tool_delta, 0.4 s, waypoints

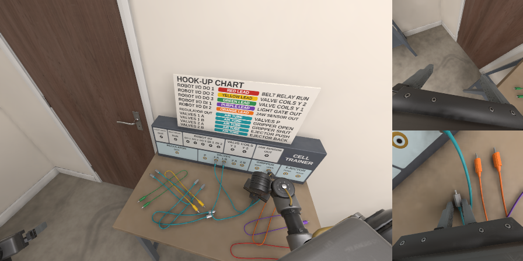R 298 761 401, 22 94 26, 77 0 -64, 21. L -564 584 168, -34 73 60, 87 0 50, 110. Base. Head -22 40. Camera 1627, 0 64 77, 100 0 0

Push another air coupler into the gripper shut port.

R502499496500500500479 L500500500 B500500500
